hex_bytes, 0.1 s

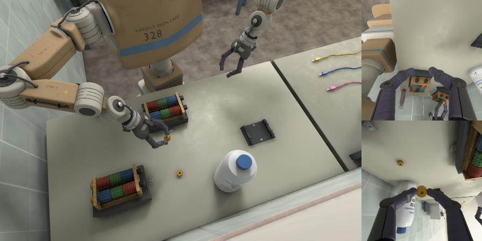R -59 722 289, 64 77 -8, 12 0 99, 19, tips 0 -18 146, 0 17 146. L 199 723 605, -38 89 -24, 53 0 -85, 29, tips 0 23 146, 0 -22 146. Base. Camera 882, 0 90 45, 100 0 0

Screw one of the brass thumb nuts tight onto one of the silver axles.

8018127D97C87FE854F7C8008008008008008007E780380F8348087A5C1F800800800800800800800800800
